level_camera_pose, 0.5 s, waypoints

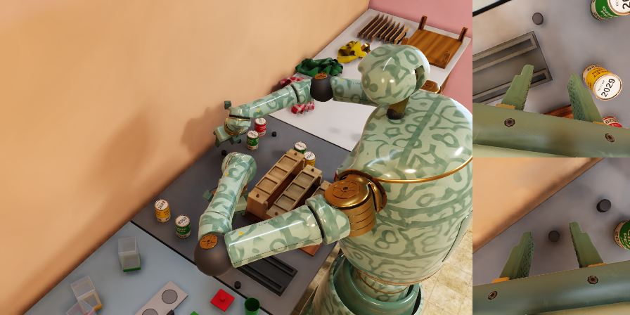R -26 1077 1197, -25 88 40, 85 0 52, 47. L -14 1035 804, -17 98 -7, -36 0 93, 46. Base. Camera 1142, 1 70 72, 100 -2 0
R494769549475588540585500552047 L496759451483598493464500593046 B500500500

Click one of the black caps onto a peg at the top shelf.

R493781549475588540585500552047 L483770437476597496483500599046
